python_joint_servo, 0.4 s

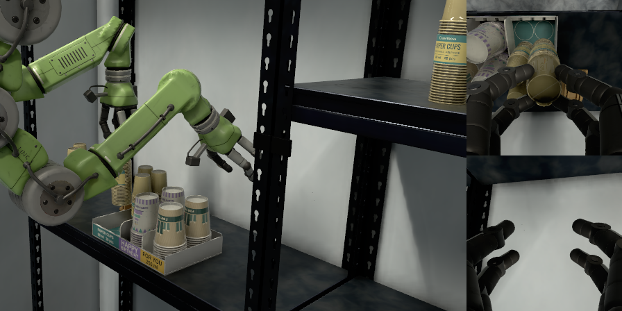R joints 9 -21 47 101 150 97 61, 567 -271 905, 71 -11 -69, 15 99 0, 60, tips 19 -38 147, 18 38 147, -18 38 147, -18 -38 147. L joints -21 -14 89 44 112 156 38, 482 47 910, 5 0 -100, 10 99 1, 20, tips 19 18 146, 18 -18 146, -18 -17 146, -18 17 146. Torso joints 634. Base. Camera -327 -954 1215, 76 60 -25, 63 -77 5
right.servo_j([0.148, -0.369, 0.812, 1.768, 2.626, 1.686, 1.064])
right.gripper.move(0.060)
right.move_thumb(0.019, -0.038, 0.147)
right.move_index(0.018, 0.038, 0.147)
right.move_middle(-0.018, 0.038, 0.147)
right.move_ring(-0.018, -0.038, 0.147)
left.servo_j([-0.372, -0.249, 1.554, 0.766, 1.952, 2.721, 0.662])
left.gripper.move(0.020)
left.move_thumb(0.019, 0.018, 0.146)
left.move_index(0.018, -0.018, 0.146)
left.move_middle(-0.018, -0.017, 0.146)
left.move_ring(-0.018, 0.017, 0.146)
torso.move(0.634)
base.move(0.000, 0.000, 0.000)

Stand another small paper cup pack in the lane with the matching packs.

right.servo_j([0.148, -0.356, 0.809, 1.778, 2.615, 1.713, 1.052])
right.move_ring(-0.018, -0.037, 0.147)
left.servo_j([-0.360, -0.186, 1.483, 0.751, 1.978, 2.703, 0.670])
left.gripper.move(0.006)
left.move_thumb(0.019, 0.014, 0.145)
left.move_index(0.018, -0.012, 0.144)
left.move_middle(-0.018, -0.013, 0.144)
left.move_ring(-0.018, 0.012, 0.145)
torso.move(0.628)
